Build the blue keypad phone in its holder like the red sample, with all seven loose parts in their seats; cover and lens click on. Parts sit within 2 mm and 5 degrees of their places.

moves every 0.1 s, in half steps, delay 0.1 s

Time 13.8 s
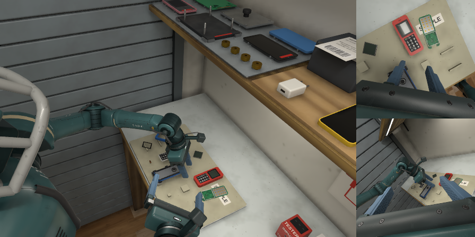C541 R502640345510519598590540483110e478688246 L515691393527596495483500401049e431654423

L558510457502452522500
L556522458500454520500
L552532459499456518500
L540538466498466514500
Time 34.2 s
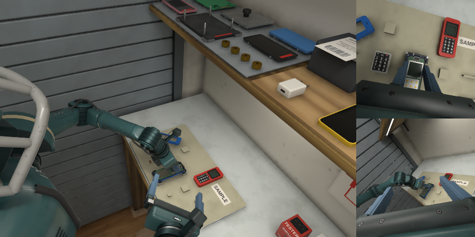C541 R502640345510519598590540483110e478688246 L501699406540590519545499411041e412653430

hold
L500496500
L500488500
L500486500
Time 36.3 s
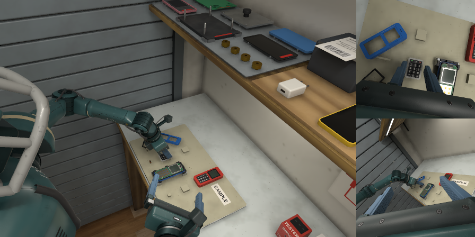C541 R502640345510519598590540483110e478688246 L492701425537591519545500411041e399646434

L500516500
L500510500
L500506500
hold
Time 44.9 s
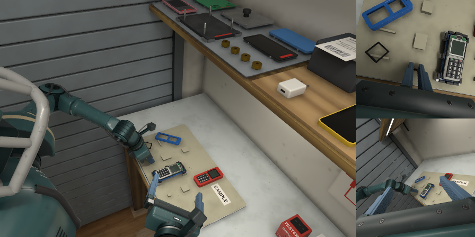C541 R502640345510519598590540483110e478688246 L477702418537591518544500410012e387640435

L509482498
L510486497
hold
hold
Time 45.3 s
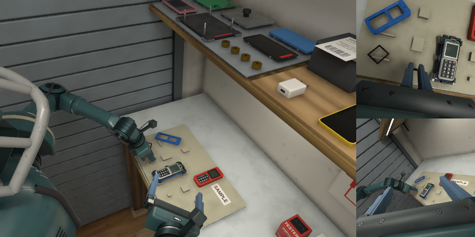C541 R502640345510519598590540483110e478688246 L478699417537591518544500410012e389640436

hold
L512488496
L529478492
L554478485
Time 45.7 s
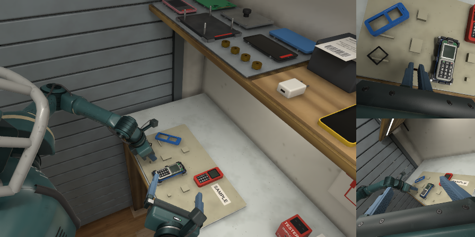C541 R502640345510519598590540483110e478688246 L481697416537591518544500410012e391641435

L576484481
L585492476e592536484
L583500476
L569506481
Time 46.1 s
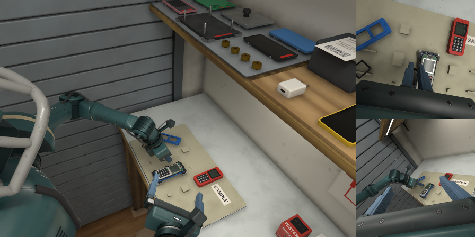C541 R502641345510519598590540483110e478688246 L499695411537591518544500410012e410649432

L552512485
L534514491
L518512496
L506508498
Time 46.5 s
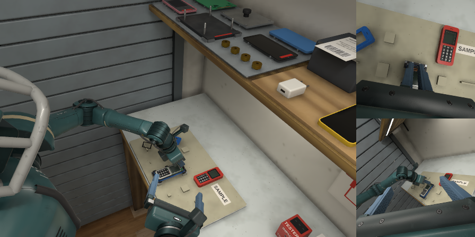C541 R502640345510519598590540483110e478688246 L507698409537591518544500410012e418653429

hold
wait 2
L500502500
L500506500
L500506500
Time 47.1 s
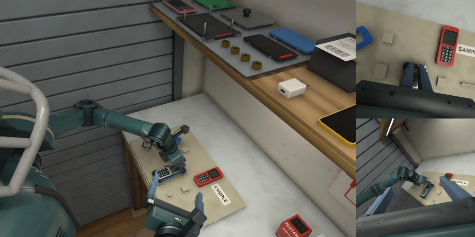C541 R502640345510519598590540483110e478688246 L507699409537591518544500410012e418653429

L500504500
hold
L500502500
hold
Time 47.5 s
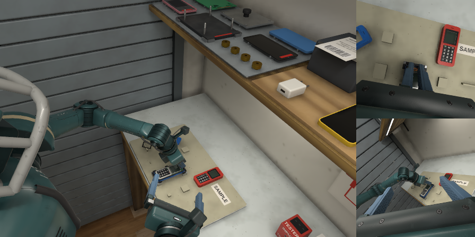C541 R502640345510519598590540483110e478688246 L507700409537591518544500410012e417653429

hold
hold
L500500500500500500506
hold
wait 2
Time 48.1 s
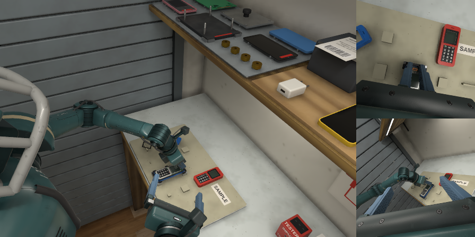C541 R502640345510519598590540483110e478688246 L507700409537591518544500410018e417653429

L500494500
L500486500
L500486500
L500492500
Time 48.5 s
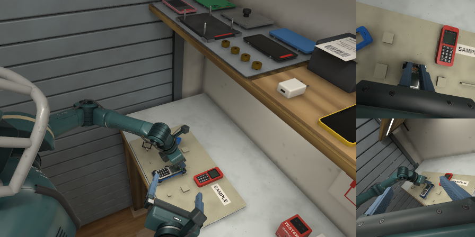C541 R502640345510519598590540483110e478688246 L507698409537591518544500410018e418653429

hold
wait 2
L500500500500500500489
hold
hold
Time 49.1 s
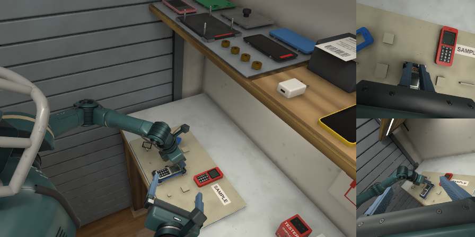C541 R502640345510519598590540483110e478688246 L507697409537591518544500410012e418653429

hold
L501504502
L504512502
L504514502
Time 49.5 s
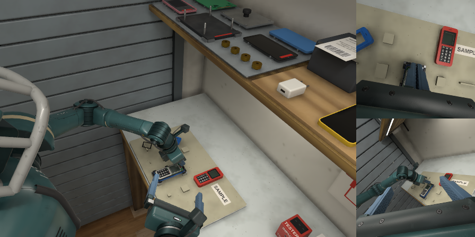C541 R502640345510519598590540483110e478688246 L507698409537591518544500410003e418653429

L501510502
L500506500
hold
hold
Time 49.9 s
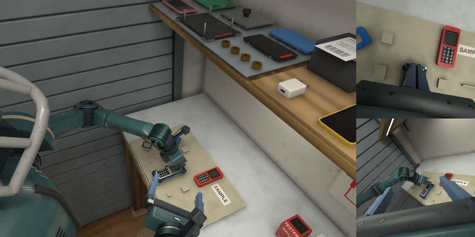C541 R502640345510519598590540483110e478688246 L508700409537591518544500410003e418653428

hold
L500494500500500500540
L500486503500502500540
L496480518499510498540
L488482537496520498540
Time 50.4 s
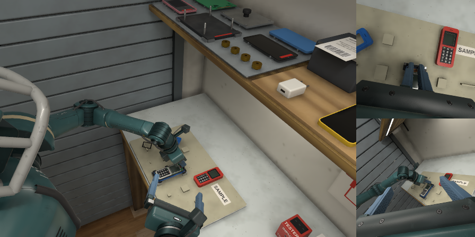C541 R502641345510519598590540483110e478688246 L507697411538591517541500409021e416652430

L479486560490532497536
L472492581488544497500
L471496589489548496500
L469500590489550496500
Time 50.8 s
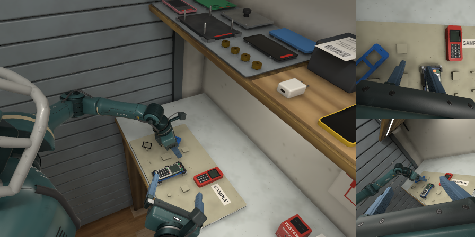C541 R502640345510519598590540483110e478688246 L502695427542591498512492401056e403645435

L468506589488550497500
L470508585489548499500
L476514570490542500500
L482518552493532501500
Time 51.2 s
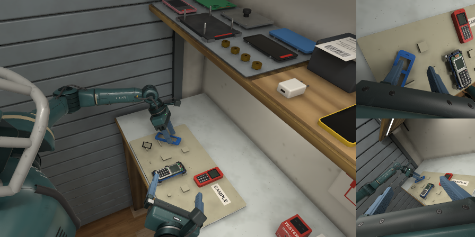C541 R502640345510519598590540483110e478688246 L495697445539589475477483404057e403643435

L488520533497520500500
L494516518499510498500
L498510507500504500500
hold
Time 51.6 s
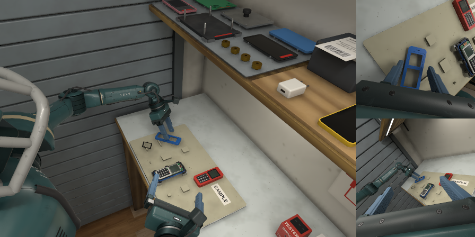C541 R502640345510519598590540483110e478688246 L494701450536588469468481407057e406645434

hold
hold
L499508498
L499516496
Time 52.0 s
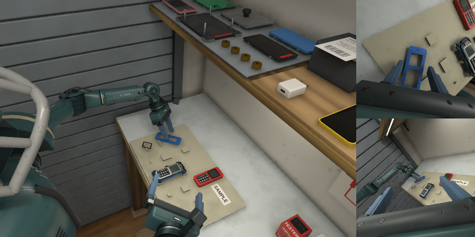C541 R502640345510519598590540483110e478688246 L494701450536588470468481407057e406645434

L500516497
L500512500
hold
hold
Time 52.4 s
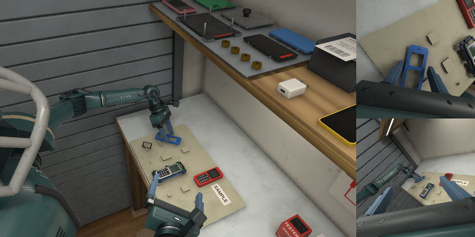C541 R502640345510519598590540483110e478688246 L494704450536588470468481407057e406646434

L500500500
hold
hold
L500500500500500500489
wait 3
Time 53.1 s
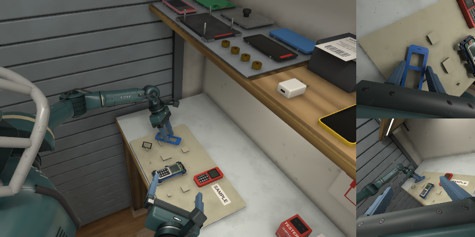C541 R502640345510519598590540483110e478688246 L494704450536588470468481407048e406646434

L500496500
L500488503500500500497
L501482502
L502480493
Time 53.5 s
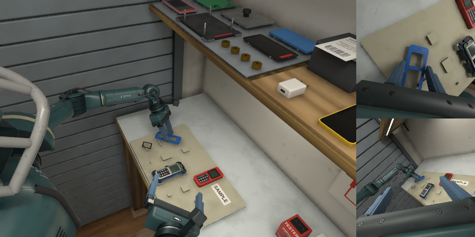C541 R502640345510519598590540483110e478688246 L494702450536588470468481407048e406645434

L501486492
L500494497
hold
hold
hold
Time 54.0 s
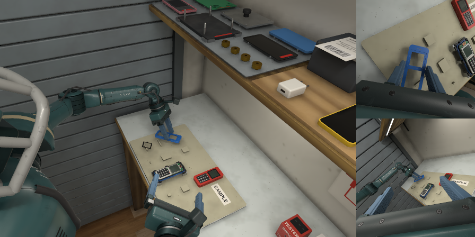C541 R502640345510519598590540483110e478688246 L494700449536588470468481407048e406645434

L500486490503490500500
L501472476504480499500
L501470453507472499500
L504474431507466499500
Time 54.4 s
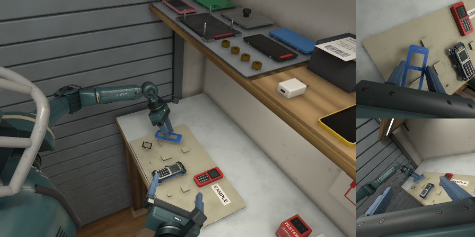C541 R502640345510519598590540483110e478688246 L494695443540589478481485403048e400642436

L505482419507464499500
L504490415507464499500
L504496415508464501500
L504500415507464502500
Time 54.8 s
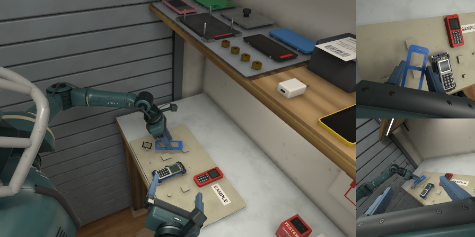C541 R502640345510519598590540483110e478688246 L495692425543590496508492401048e396641436

L506504414507462502500
L504510418507462502500
L504514433507468502500
L503520452507474502500
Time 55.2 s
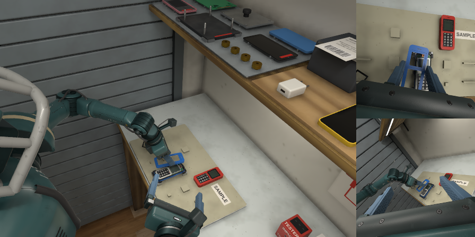C541 R502640345510519598590540483110e478688246 L496694408541590512534497406048e405648433

L501518472504480502500
L499514486501486502500
L501508494
hold
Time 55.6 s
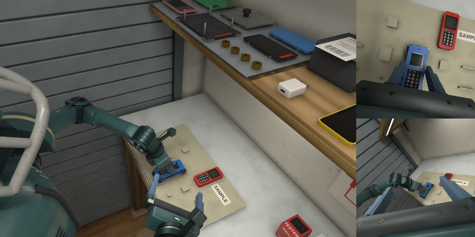C541 R502640345510519598590540483110e478688246 L496697403539590518544500410048e410652431

hold
hold
L500504500
L500508500
L500510500
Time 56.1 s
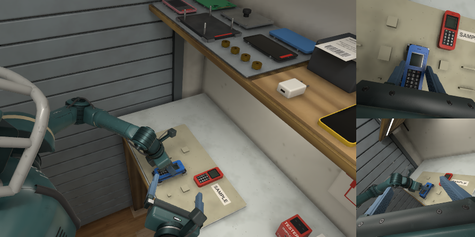C541 R502640345510519598590540483110e478688246 L496698403539590518544500410048e410652431

L500510500
L500508500
hold
hold
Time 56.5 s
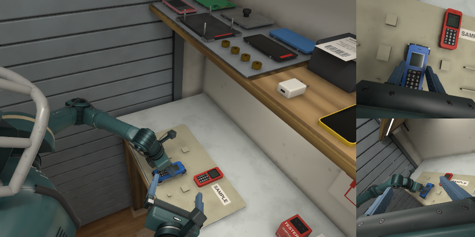C541 R502640345510519598590540483110e478688246 L496699403539590518544499410048e410653431

L500500500500500500506
hold
hold
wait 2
L500492500
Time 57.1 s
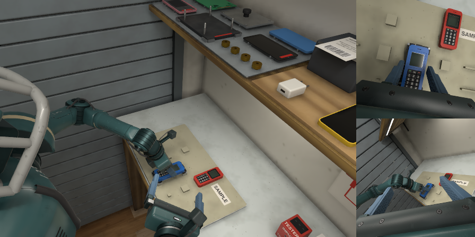C541 R502640345510519598590540483110e478688246 L496699403539590518544499410054e410653431

L500484500
L500488500
hold
hold
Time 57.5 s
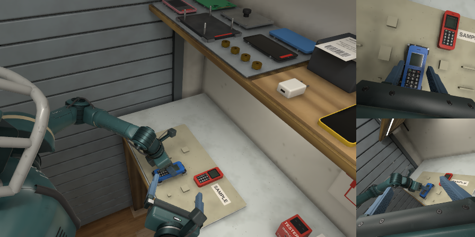C541 R502640345510519598590540483110e478688246 L496697403539590518544499410054e410652431

L500500500500500500475
hold
hold
hold
hold
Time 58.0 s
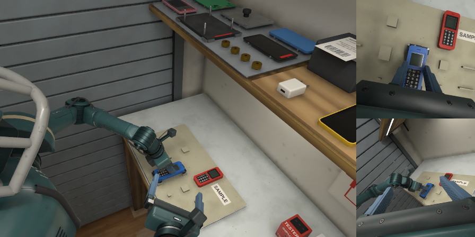C541 R502640345510519598590540483110e478688246 L496697403539590518544499410029e410652431

hold
L501502502
L505504503
L505510503501500502500
L504516502
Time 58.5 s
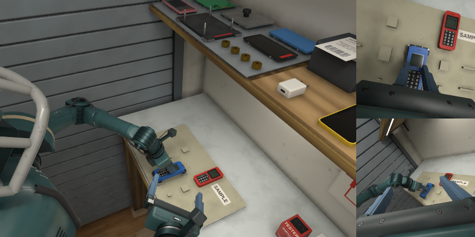C541 R502640345510519598590540483110e478688246 L497698404538590518544500410029e410652431

L500520500
L500526500
L500528500
hold
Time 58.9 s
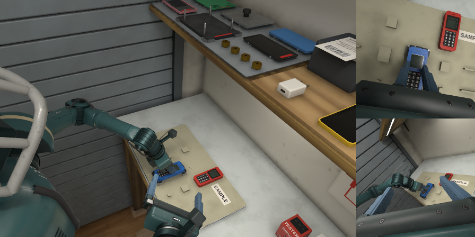C541 R501640344510519598590540483110e478688246 L497699404539590519544500410029e410653430

L500522500
L500510500
L500504500
L500502500
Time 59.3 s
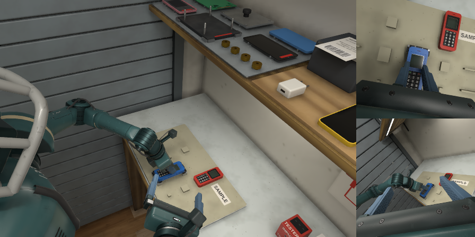C541 R502641345510519598590540483110e478688246 L497699404538590519544500410029e410653431

hold
hold
L491494515498506501514
L478484533495514504500
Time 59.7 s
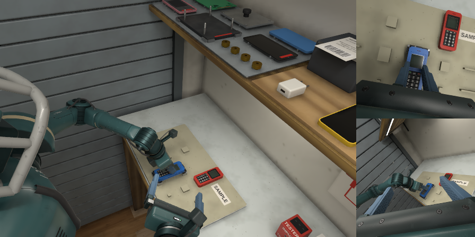C541 R502640345510519598590540483110e478688246 L496698405538591518542500409029e409652431

L461484557492524503500
L450490572491530505500
L445496579489532506500
L445500579489534509500
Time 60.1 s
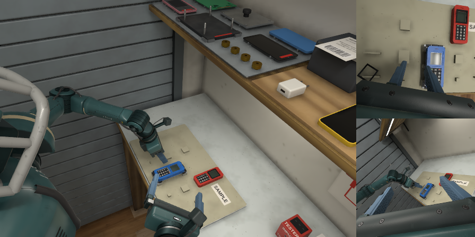C541 R502640345510519598590540483110e478688246 L486696420537593504522495403043e393640436

L445506579489534509500
L447512578491532507500
L454516564493528508500
L466520547495522507500
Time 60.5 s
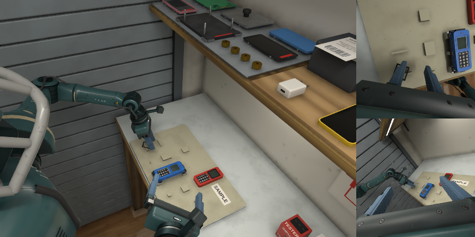C541 R502640345510519598590540483110e478688246 L475698436530595489499489401043e384633436

L478520530498514504500
L488518514500506503500
L495512507
hold
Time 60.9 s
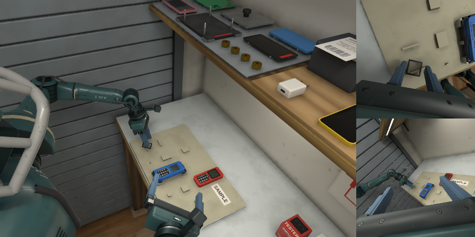C541 R502640345510519598590540483110e478688246 L471702441527595486493488401043e384633436

L500500500500500500500
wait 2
L499508498
L495516497
L496516498
